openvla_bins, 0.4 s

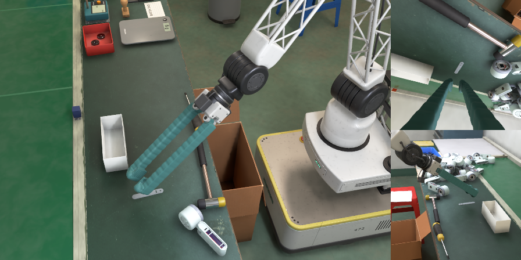R -152 137 1165, -69 70 17, 51 64 -58, 25. Camera 1034, 1 -67 -74

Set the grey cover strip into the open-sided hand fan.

131 129 132 156 164 96 34
